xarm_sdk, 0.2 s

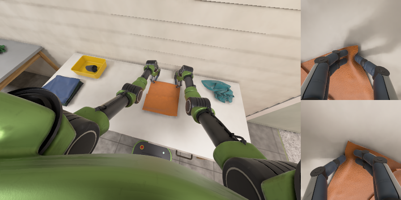R 742 -104 819, -10 -6 -99, -86 -50 12, 20, tips 0 -21 145, 12 15 147, -12 17 146. L 745 123 819, -10 6 -99, 86 -49 -12, 16, tips 0 18 145, 12 -15 147, -12 -15 147. Base. Camera 98 15 1610, 47 11 -88, 22 -97 0
right.set_servo_cartesian([741.9, -104.1, 818.9, 173.2, -0.2, -59.6])
right.set_gripper_position(135)
right.move_thumb(0.0, -21.0, 145.0)
right.move_index(11.5, 15.1, 146.9)
right.move_middle(-11.5, 17.3, 146.4)
left.set_servo_cartesian([745.1, 122.8, 818.8, -173.2, -0.1, 60.3])
left.set_gripper_position(109)
left.move_thumb(0.0, 18.0, 145.2)
left.move_index(11.5, -15.4, 146.8)
left.move_middle(-11.5, -15.3, 146.8)
base.move(0.0, 0.0, 0.0)

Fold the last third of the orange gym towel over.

right.set_servo_cartesian([737.8, -106.3, 814.7, 172.7, -0.1, -59.6])
right.set_gripper_position(81)
right.move_thumb(0.0, -17.0, 145.0)
right.move_index(11.5, 9.1, 145.9)
right.move_middle(-11.5, 13.3, 146.4)
left.set_servo_cartesian([740.8, 124.9, 814.7, -172.7, -0.1, 60.3])
left.set_gripper_position(51)
left.move_thumb(0.0, 14.0, 145.2)
left.move_index(11.5, -9.4, 146.8)
left.move_middle(-11.5, -9.3, 146.8)
base.move(-0.1, 0.2, 0.0)
